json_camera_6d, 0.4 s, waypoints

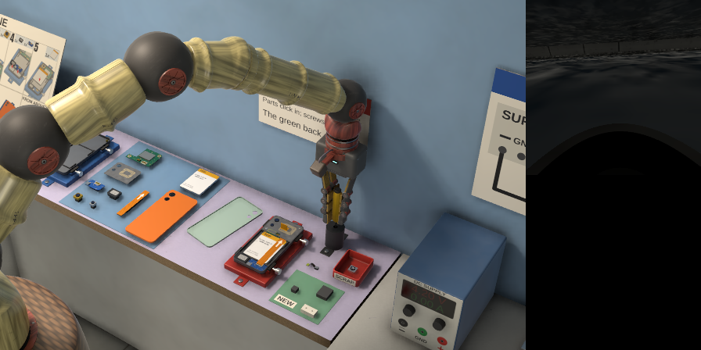R 153 79 1813, 0 79 62, 82 35 -45, 15. Camera 1280, 0 -78 -62
{"arm": {"position": [0.153, 0.079, 1.813], "rotation": [0.568, -0.507, 0.648, 0.823, 0.353, -0.445], "gripper": 0.015}}

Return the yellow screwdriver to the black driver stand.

{"arm": {"position": [0.153, 0.093, 1.823], "rotation": [0.568, -0.509, 0.647, 0.823, 0.352, -0.445], "gripper": 0.000}}
